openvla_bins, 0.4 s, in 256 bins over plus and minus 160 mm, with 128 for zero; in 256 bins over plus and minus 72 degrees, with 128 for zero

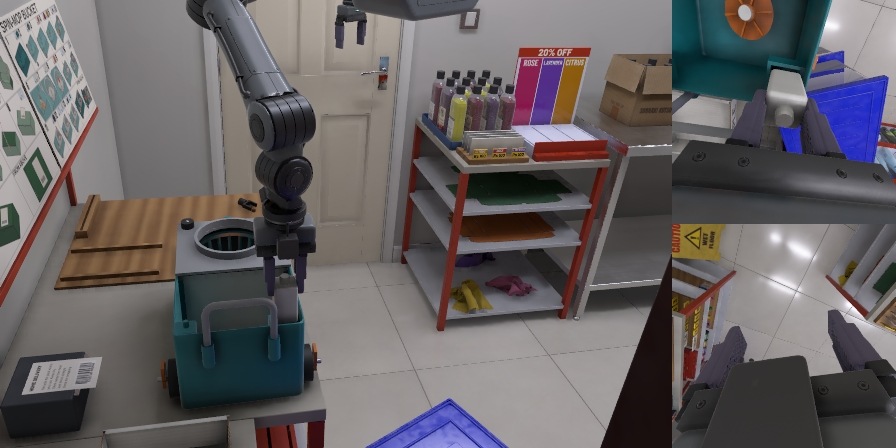R 48 -617 1986, -4 88 48, 70 -32 64, 94. L -86 103 987, -3 88 48, 98 -7 20, 39. Base. Camera 795, 4 -88 -48

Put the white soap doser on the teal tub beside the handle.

128 128 128 128 128 128 255 126 128 129 125 131 125 93 128 128 128
